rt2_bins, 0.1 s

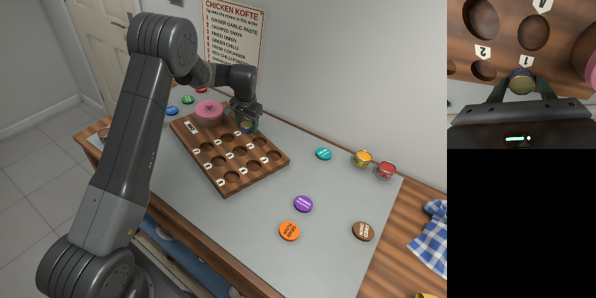R 723 106 59, 17 0 -98, 2 100 0, 63. Base. Camera 79 -293 701, 55 44 -71, 63 -78 0

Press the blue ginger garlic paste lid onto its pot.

0 128 128 132 128 128 128 110 128 128 128
